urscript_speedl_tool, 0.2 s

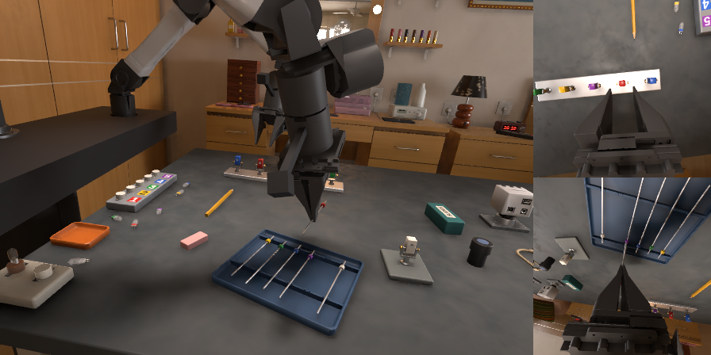R 79 194 391, 29 92 27, -90 16 41, 1. L 4 179 750, -12 90 -41, -97 -3 23, 34. Camera 1015, 2 34 94, 100 -6 0

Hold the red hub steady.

speedl(in_tool([0.186, -0.118, -0.040, -0.25, -0.12, 0.44]), a=5) # right
rq_move(255) # right
speedl(in_tool([-0.001, 0.006, -0.014, -0.03, 0.00, 0.00]), a=5) # left
rq_move(141) # left
